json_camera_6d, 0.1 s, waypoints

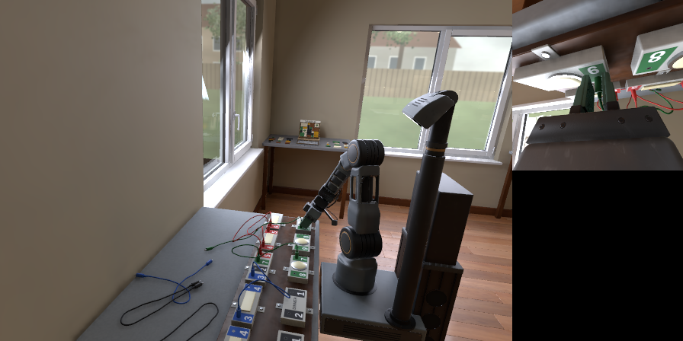R 224 245 1412, -50 79 37, -28 26 -92, 16. Base. Camera 677, 4 -96 -29
{"arm": {"position": [0.224, 0.245, 1.412], "rotation": [0.822, 0.562, -0.094, -0.281, 0.257, -0.925], "gripper": 0.016}, "base": [0.000, 0.000, 0.000]}

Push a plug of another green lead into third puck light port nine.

{"arm": {"position": [0.224, 0.244, 1.412], "rotation": [0.824, 0.559, -0.099, -0.286, 0.258, -0.923], "gripper": 0.021}, "base": [0.000, 0.000, 0.000]}
